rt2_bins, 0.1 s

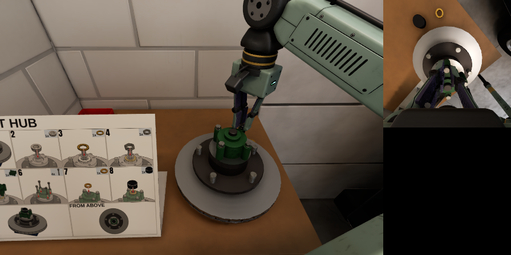R 601 -103 210, 0 0 -100, -69 -72 0, 12. Base. Camera 241 5 488, 76 5 -65, 7 -100 0

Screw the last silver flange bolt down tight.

0 128 128 128 128 128 87 240 128 128 128
